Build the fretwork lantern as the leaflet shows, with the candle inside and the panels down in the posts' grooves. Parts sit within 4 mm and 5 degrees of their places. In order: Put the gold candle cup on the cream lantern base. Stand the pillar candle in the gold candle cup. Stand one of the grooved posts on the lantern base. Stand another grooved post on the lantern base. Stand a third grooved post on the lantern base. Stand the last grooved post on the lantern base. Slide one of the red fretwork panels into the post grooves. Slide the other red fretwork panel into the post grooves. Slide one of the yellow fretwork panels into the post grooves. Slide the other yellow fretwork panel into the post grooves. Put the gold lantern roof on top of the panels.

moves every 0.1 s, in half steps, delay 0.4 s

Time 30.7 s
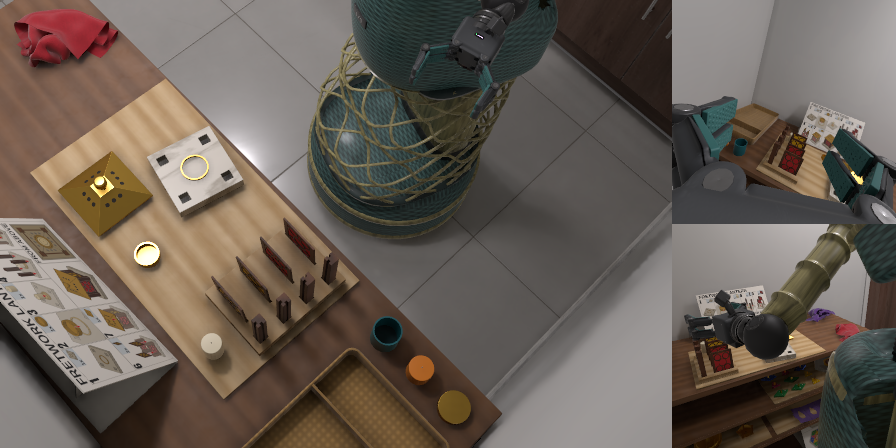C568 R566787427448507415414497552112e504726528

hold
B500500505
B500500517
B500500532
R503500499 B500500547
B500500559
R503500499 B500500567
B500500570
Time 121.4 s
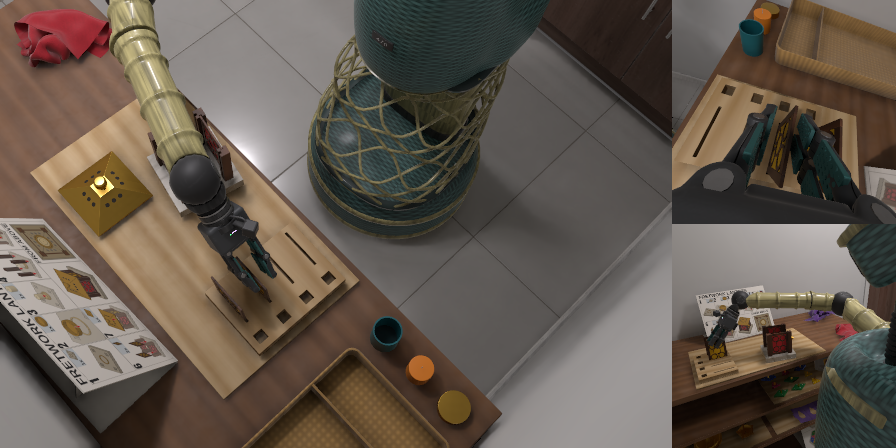C568 R485849364545575452427500432030e418818504

hold
hold
hold
hold
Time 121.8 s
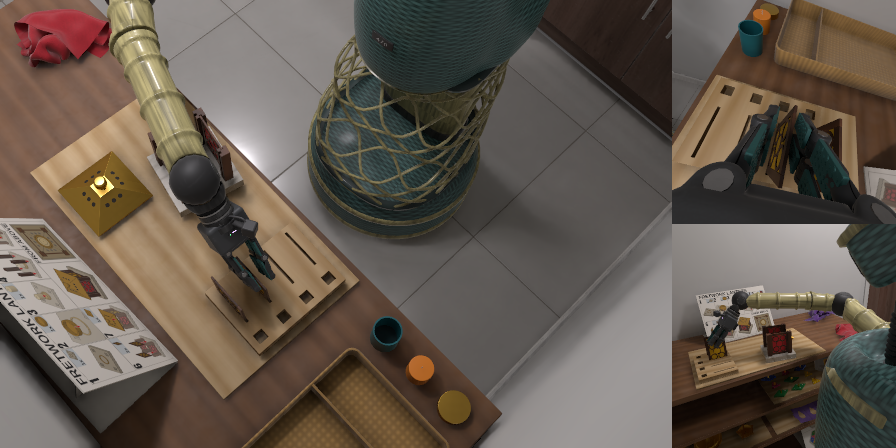C568 R484849364545575451427500432014e418819504

hold
R502480501
R499460502500502500500
R497444509500510500500
R491440518500520500500
R482440532500528500500e487450544
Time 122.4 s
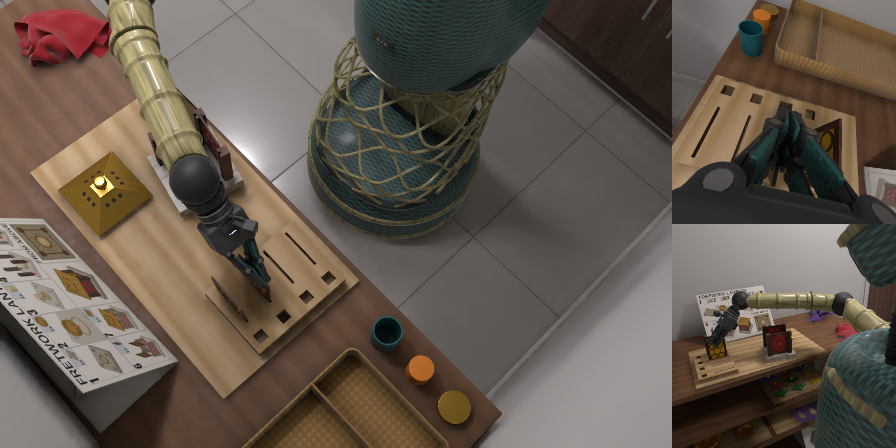C568 R485849364545575451427500432003e418818504

R474448544500534500500
R469456553500536500500
R468462554500538500500
R470466555500538500500
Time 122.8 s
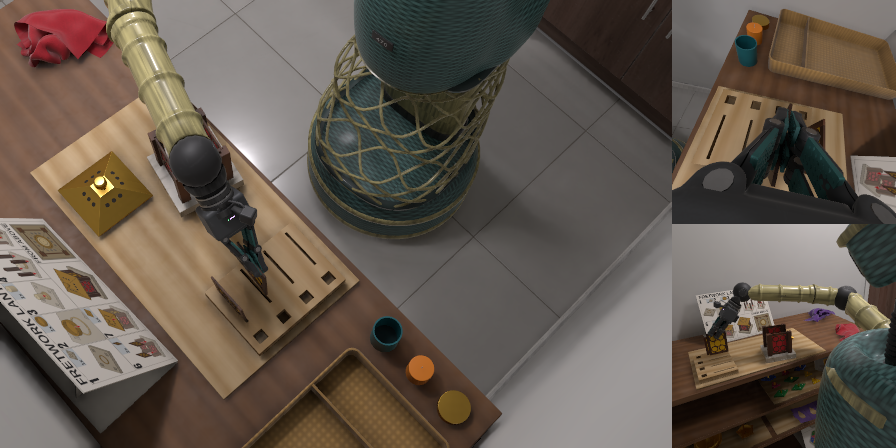C568 R483838367540574447420500440003e417811507

R470470555500538500500
R469472553500536500500
R469474553500536500500
R471476551500538500500e500464549
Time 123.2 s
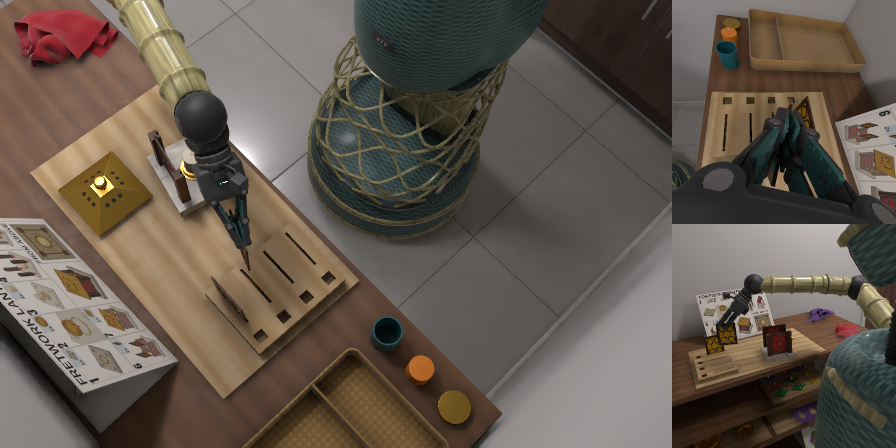C568 R477829378524574437407500464003e414799521

R471478551500538500500
R469478551499538502500
R471478551499538502500
R471480553502538501500
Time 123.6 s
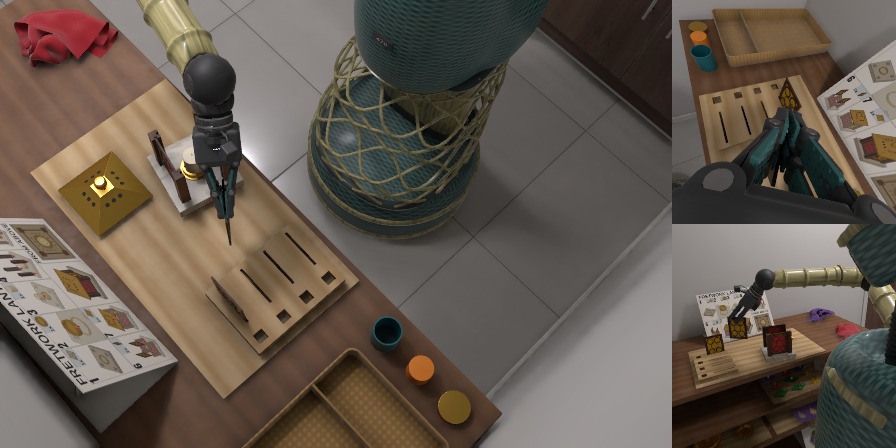C568 R470823390507573432400500491003e413789534

R471480553502538501500
R471482553501538503500
R471482553499538502500
R470482555500538500500e507478528
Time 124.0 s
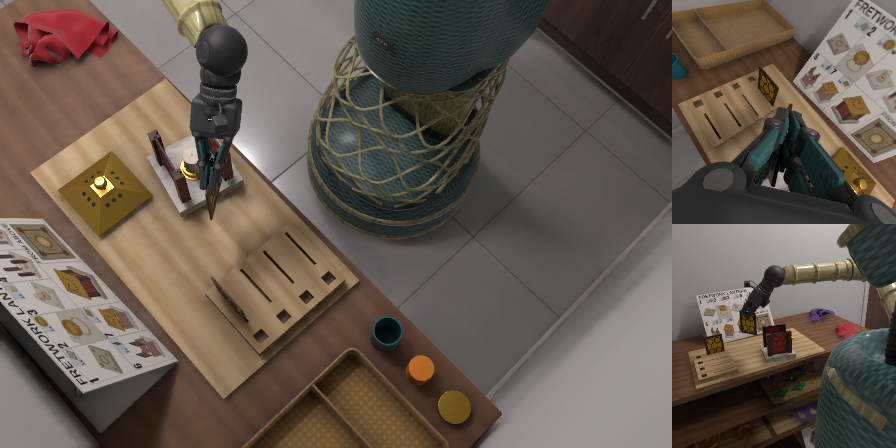C568 R464818401487573432402500519003e413782544

R469482557502538501500e508478526
R469482559501538503500e508478524
R469482559501538503500
R467484563502538501500
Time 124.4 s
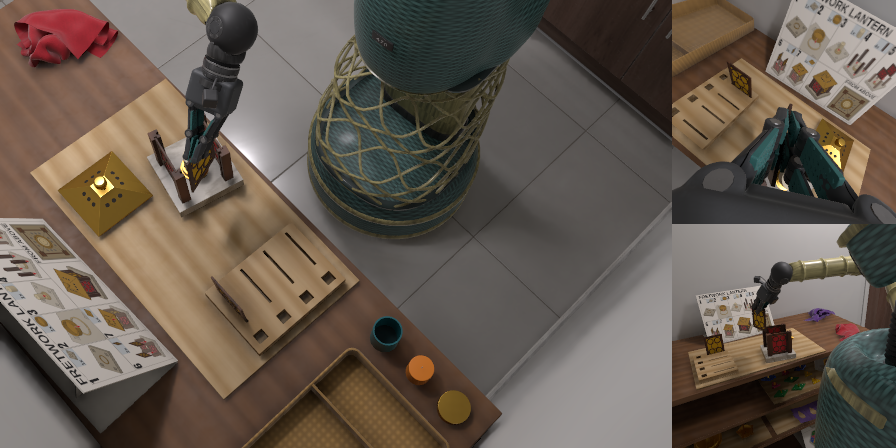C568 R457814413469572438411501545003e415775551

R465488564502538501500
R465496562501534503500
R471504558501530503500
R480514538502522501500
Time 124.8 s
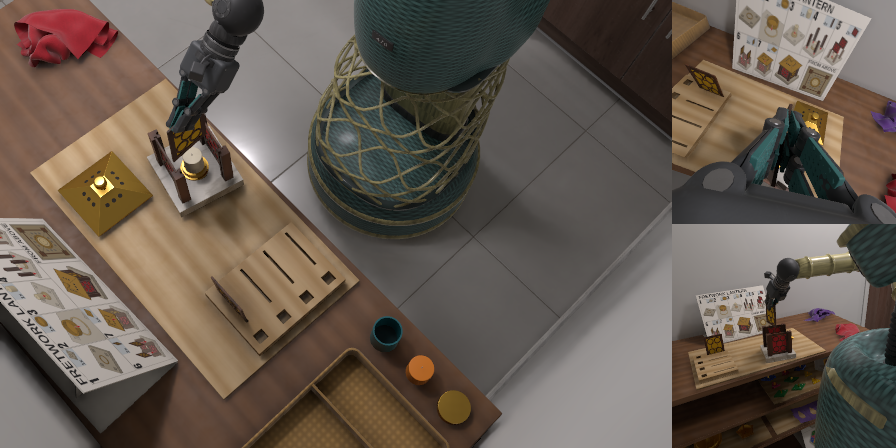C568 R450811426453572448426501568003e416771558

R492520516502512501500
R499518504502506501500
R502510501
hold
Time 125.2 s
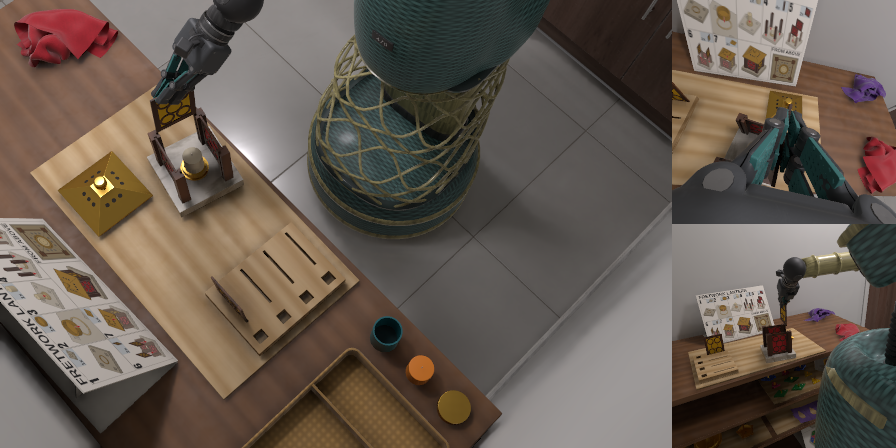C568 R443810438442571460444501583003e417768565

hold
R501500498
hold
R500500500
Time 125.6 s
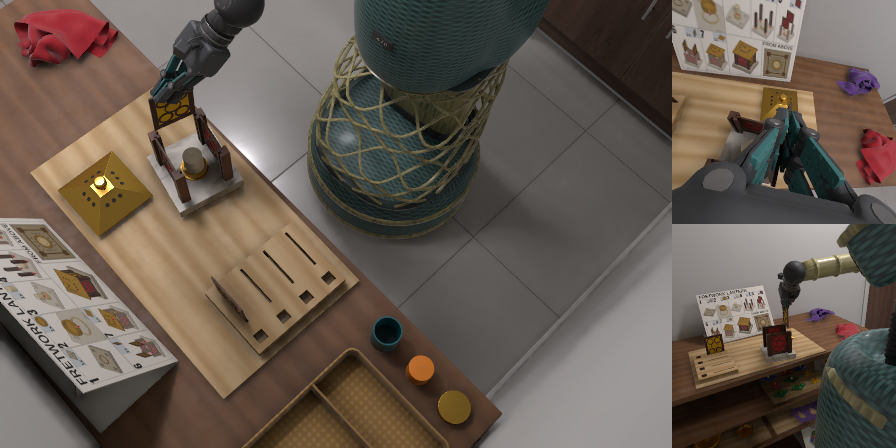C568 R443813440440571463448500585003e417768564

R500506500
R499514502498500499500
R499514502
R500512500
R504506501
R508504503
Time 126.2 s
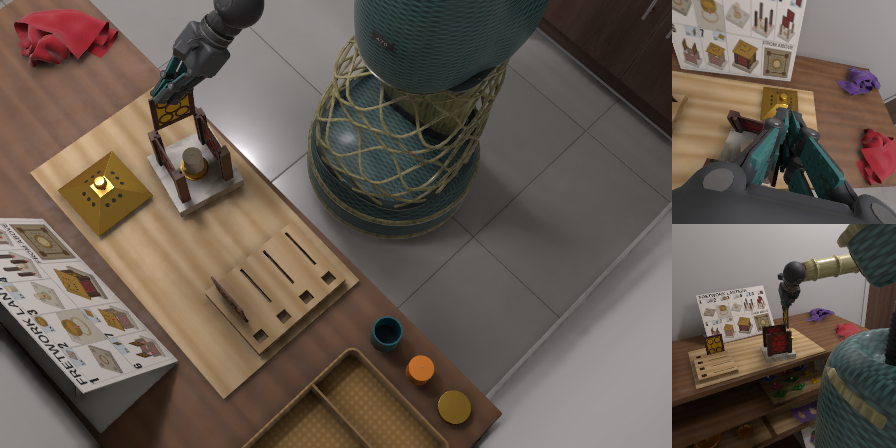C568 R442814440440571463447500585003e417769564

R502504501503500497500
R497508497504500495500e493512495
R494510494505500493500
R493510495
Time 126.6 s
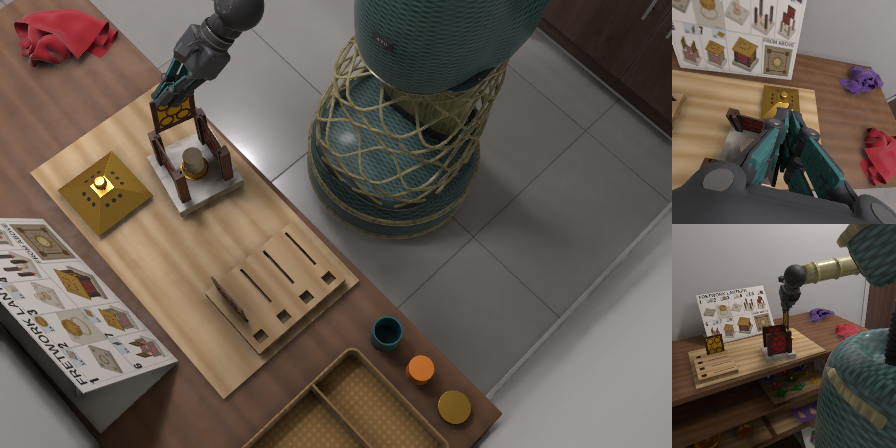C568 R443817440440571463448501585003e417770565

R496504499501500498500
hold
hold
R503518499
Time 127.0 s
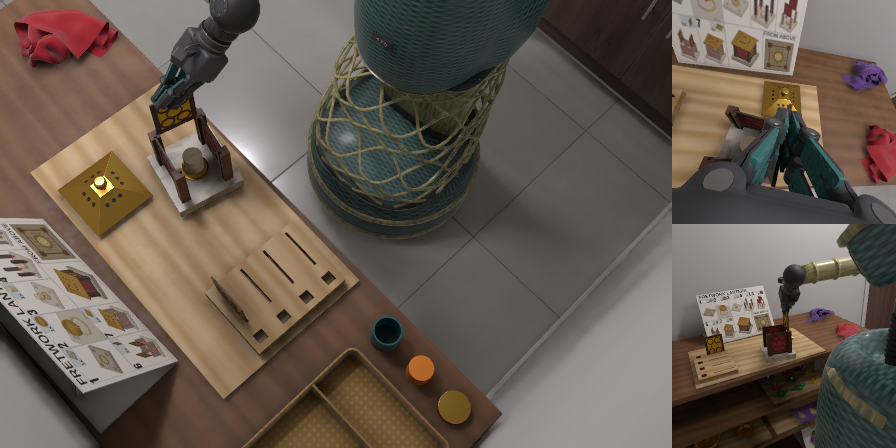C568 R442818439443574465448500585003e416771564

R503538499502500501500
R501560498
R500570500
R502574501
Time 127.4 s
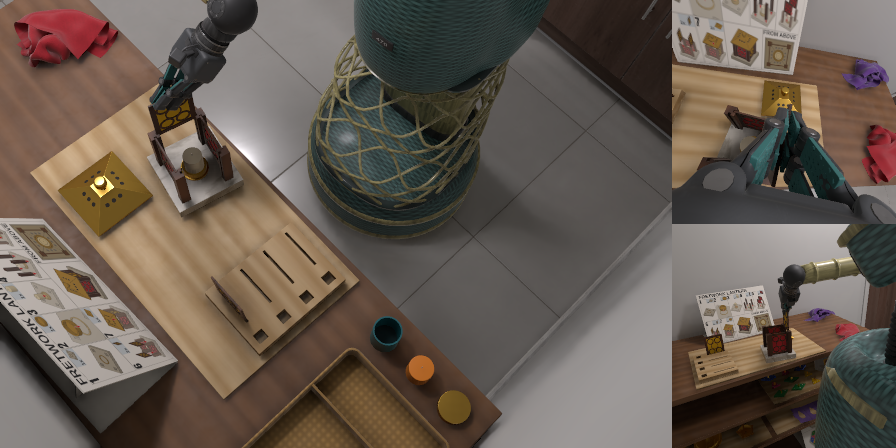C568 R441819439443574465448501585003e415772564

R502570501
R501556498
R503542499e491522490
R502524501
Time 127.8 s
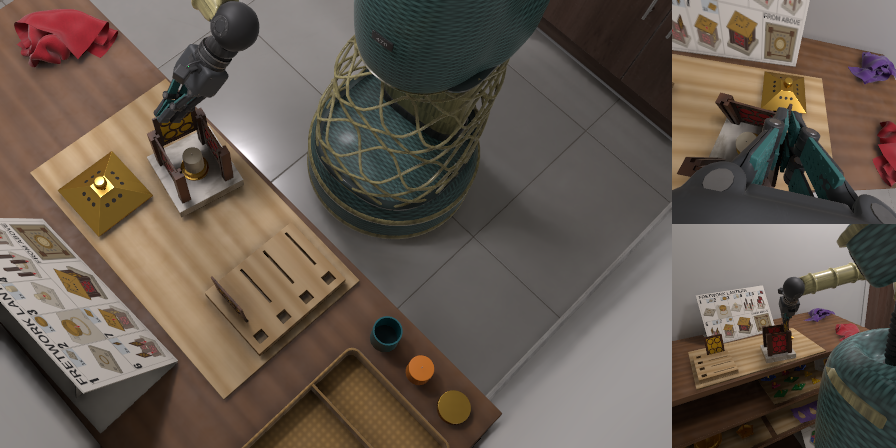C568 R442832439443575465448500585003e414775562

R500514500
R500506500
hold
hold
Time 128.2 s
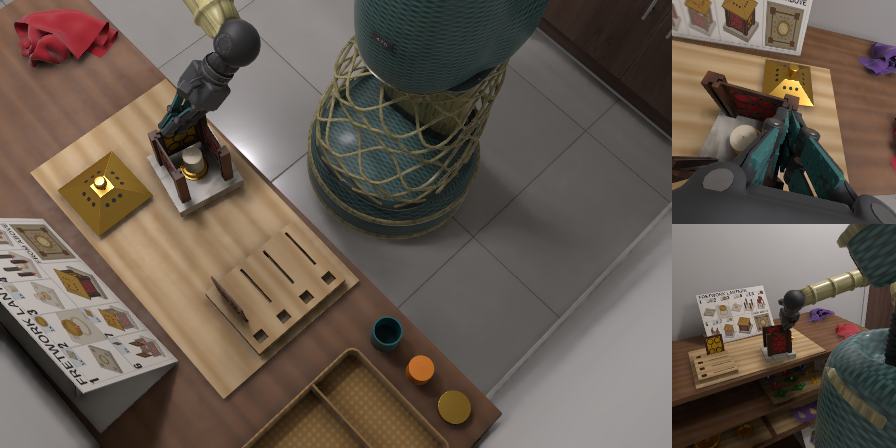C568 R442844439443575465448500585003e412780559

R502502501500500500524
hold
hold
R501500498
hold
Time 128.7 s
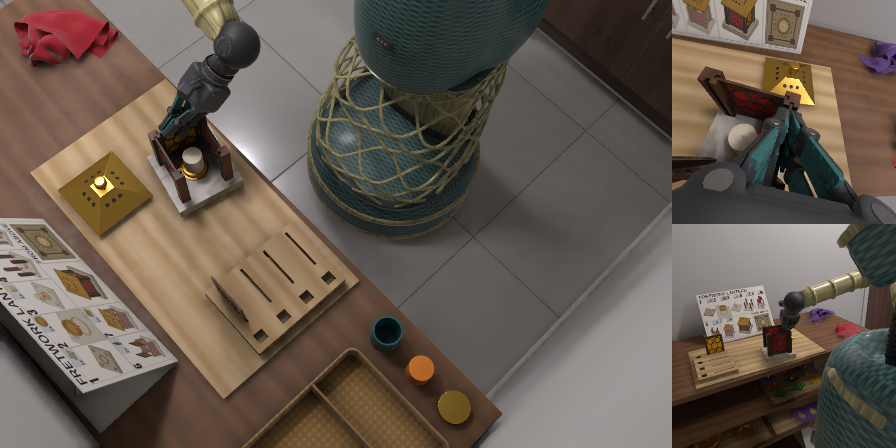C568 R442845439443575465448500585003e411781559

hold
hold
hold
R502476501
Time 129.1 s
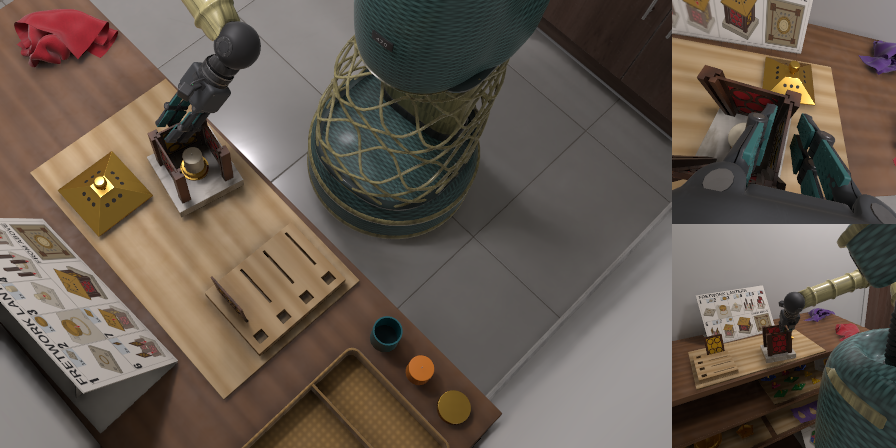C568 R442845439443575465448500585030e411781559

R506452502500498500500
R511432493500486500500
R516428480500472500500
R518442460500464500500
R523460440500460500500e499504491
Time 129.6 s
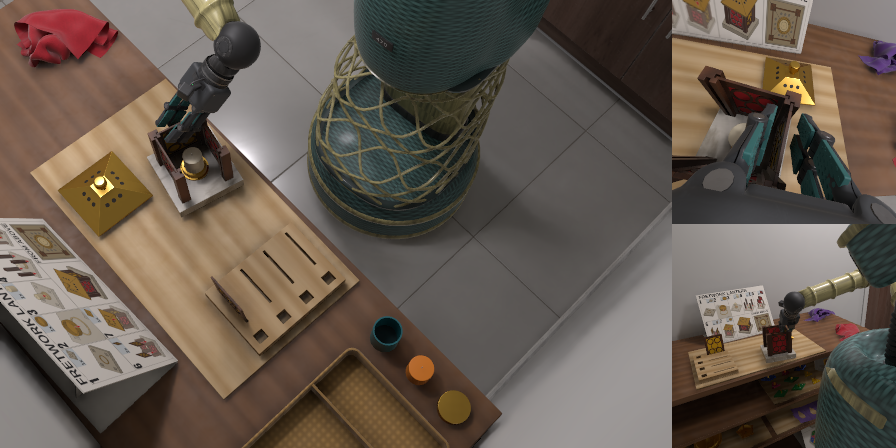C568 R442843439443575465448500585030e412780559

R525480428500460500500e495512477
R525494428498460499500e495516473
R525504430498460499500e493520472
R524508432498460499500e491524471
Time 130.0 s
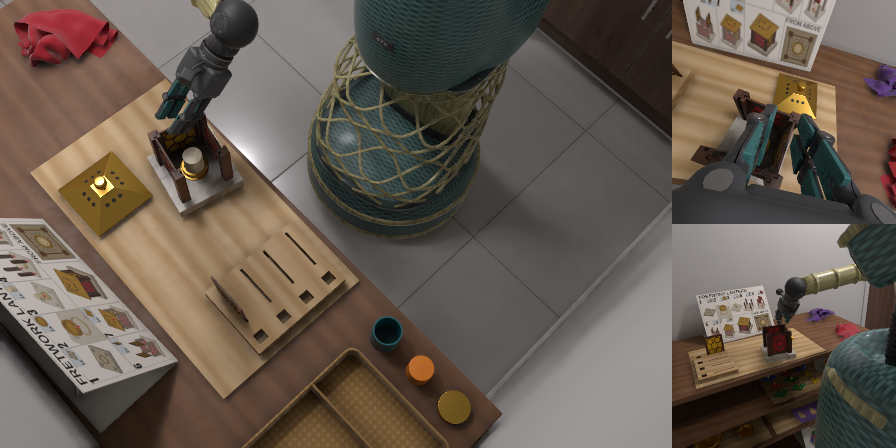C568 R445829435450575456433500575030e413776563

R524512432498460499500
R523512434498460499500
R523512436498460499500
R523512436498460499500
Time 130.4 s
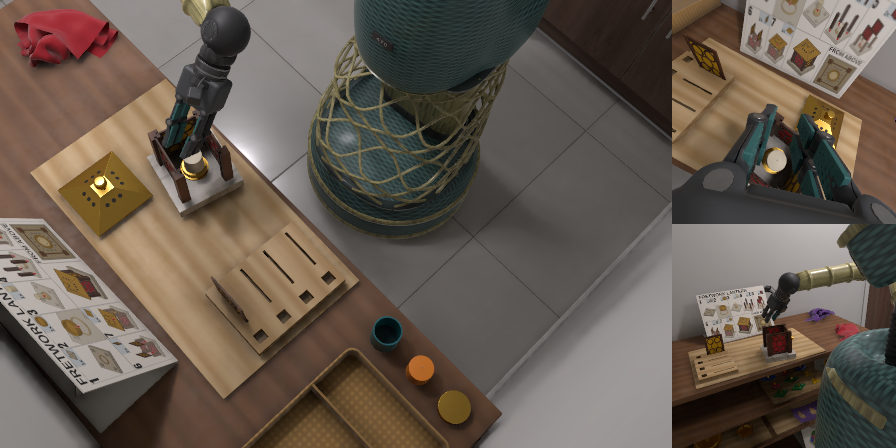C568 R450827420465575444415500553030e412779557

R522514438498460499500
R525512437498460499500
R525512437498460499500
R525512437498460499500e496544450
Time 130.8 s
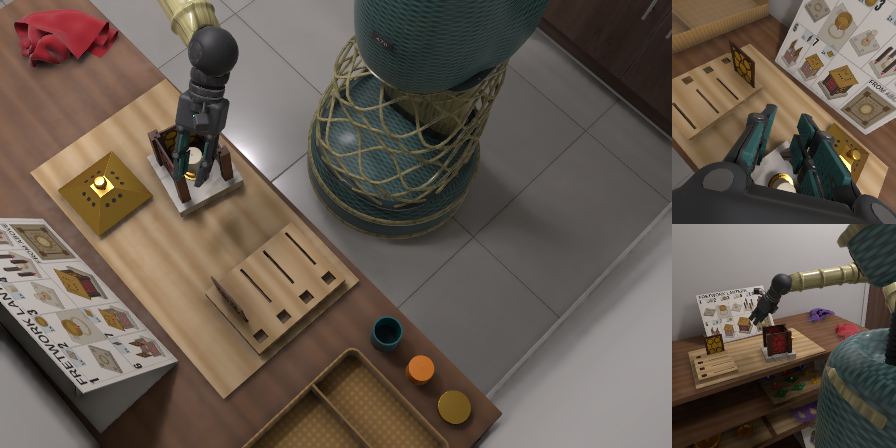C568 R455829406483574436403500526030e411784550

R525514435498460499500
R523514434499460497500
R523512434499460497500
R525512435498460499500
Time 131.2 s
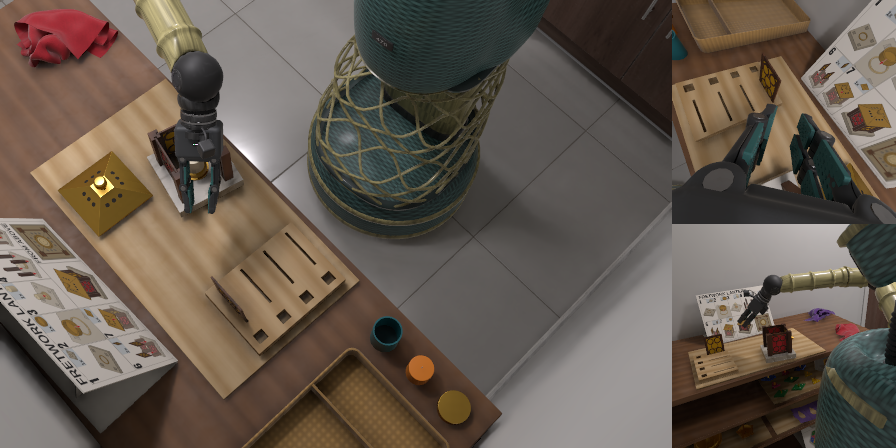C568 R460831392502574433400500497030e411789541

R525512430498460499500
R527512429498462499500
R527512429498464499500
R525510437498470499500
